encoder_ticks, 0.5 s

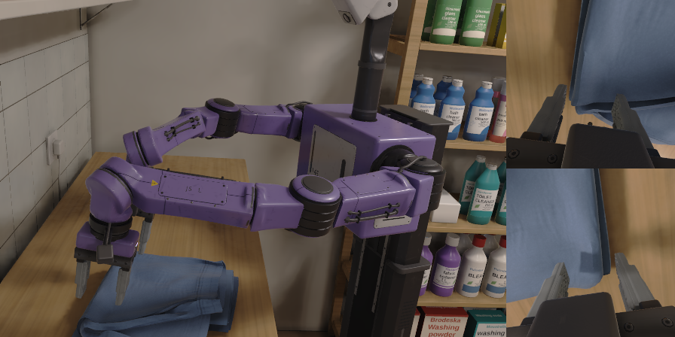R joints 98 -4 82 45 -55 -95 10, 638 47 972, 18 7 -98, 91 -39 14, 59. L joints 90 16 102 36 -65 -108 -60, 707 208 971, 13 -6 -99, -91 39 -14, 58. Torso joints 724. Base. Camera 787 987 1492, -39 -86 -34, -92 39 8
3160,2005,2979,2560,1422,970,2160,59,3067,2232,3212,2453,1308,823,1367,58,724,0,0,2048

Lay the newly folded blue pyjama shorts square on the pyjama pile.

3203,2032,2987,2614,1472,931,2196,62,3098,2269,3211,2504,1370,752,1421,61,724,0,0,2048
